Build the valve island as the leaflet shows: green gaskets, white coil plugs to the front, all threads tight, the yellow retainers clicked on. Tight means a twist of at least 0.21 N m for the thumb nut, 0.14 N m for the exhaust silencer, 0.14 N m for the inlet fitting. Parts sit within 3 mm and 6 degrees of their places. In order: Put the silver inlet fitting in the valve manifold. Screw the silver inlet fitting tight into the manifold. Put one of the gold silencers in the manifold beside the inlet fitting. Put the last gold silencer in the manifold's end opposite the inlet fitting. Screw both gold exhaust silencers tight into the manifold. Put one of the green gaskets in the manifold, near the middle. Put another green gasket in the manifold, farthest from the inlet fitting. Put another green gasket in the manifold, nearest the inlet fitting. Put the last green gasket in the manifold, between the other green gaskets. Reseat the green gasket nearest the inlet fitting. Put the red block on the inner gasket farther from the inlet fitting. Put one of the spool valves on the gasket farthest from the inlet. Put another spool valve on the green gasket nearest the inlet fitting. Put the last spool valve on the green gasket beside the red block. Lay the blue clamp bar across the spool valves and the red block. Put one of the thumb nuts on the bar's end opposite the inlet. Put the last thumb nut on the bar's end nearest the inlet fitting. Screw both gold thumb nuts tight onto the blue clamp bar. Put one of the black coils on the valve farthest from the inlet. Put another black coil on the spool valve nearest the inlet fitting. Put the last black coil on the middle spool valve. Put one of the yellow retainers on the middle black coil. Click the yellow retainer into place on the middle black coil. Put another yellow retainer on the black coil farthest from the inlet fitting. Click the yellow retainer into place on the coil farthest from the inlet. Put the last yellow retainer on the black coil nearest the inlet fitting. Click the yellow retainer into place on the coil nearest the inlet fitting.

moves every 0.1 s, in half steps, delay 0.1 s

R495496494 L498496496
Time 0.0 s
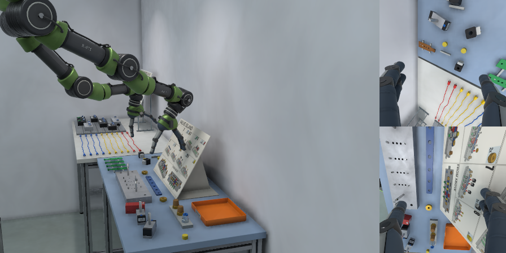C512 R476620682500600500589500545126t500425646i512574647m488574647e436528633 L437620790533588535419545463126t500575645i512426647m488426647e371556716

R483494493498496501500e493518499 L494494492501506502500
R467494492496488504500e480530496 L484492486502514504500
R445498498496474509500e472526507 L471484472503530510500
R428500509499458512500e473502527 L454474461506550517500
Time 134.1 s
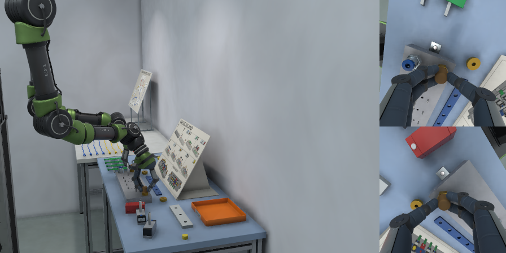C512 R454652645500600501415499553012t500486644i512514645m488515646e385572591 L431652721500600500583500555011t500514643i512485646m488486645e338573683

R496498497498638501500i500485494m500484493
R496498497498638501500t500521490i500484493m500483493
R496496497498638501500i500483493
R497496499498638501500
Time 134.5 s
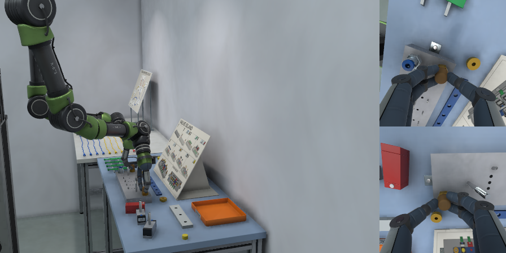C512 R454652645500600501483499598011t500486644i512514645m488514645e395568602 L431652721500600500583500555011t500514643i512485646m488486645e338573683

R497496499498616501500
R497496499499572503500
R497496499501532502500
hold
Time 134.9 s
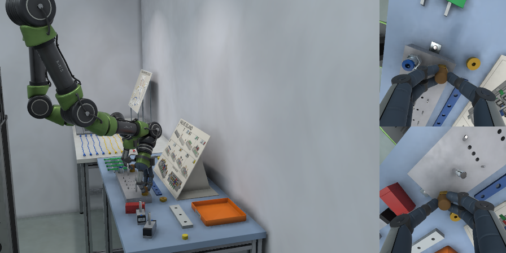C512 R453652645500600500534500594011t500486644i512515645m488514645e402565605 L431652721500600499583500556011t500514643i512485646m488486645e338573683

hold
hold
L497498499500500500500
hold
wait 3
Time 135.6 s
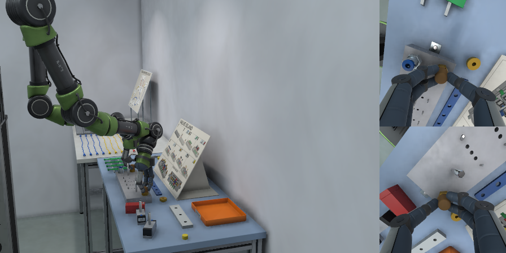C512 R453652645500600500535500594011t500486644i512514645m488514645e401565605 L431652721500600499583501556011t500514643i512485646m488486645e338573683

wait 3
R499496498500498500500t500515493i500487495m500487495 Lt500482491i500518492m500517492
R499496498500488500500t500505498i500496499m500496499 L500496500502498499500t500494498i500506498m500506498
R500496500500450500500t500499500i500501500m500501500 Lt500501500i500499500m500499500
R500498500499410498500t500498500i500502500m500502500 L498496501502492499500t500502500i500498500m500498500
R502498499499378498500t500497500i500503500m500503500 L497498499500462500500t500503500i500497500m500497500
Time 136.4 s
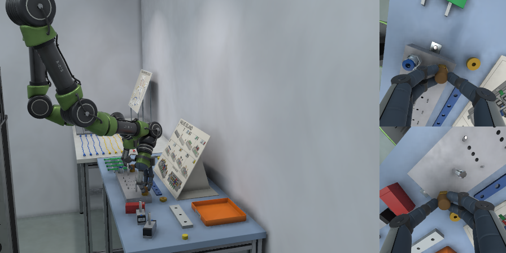C512 R454652645500600501519499598015t500484644i512516646m488515646e399566604 L431652721500600500583500556015t500516644i512483646m488484646e338573683

R501498497499366498500i500503500m500504500 L497498499500430500500t500503500i500497500m500497500
R501498497499364498500t500498500 L498498501500404500500t500503500
R499500498499364498500i500502500m500503500 L498498501502396499500
R500500500502364499500t500497500i500502500 L498496501502392499500i500498500m500498500
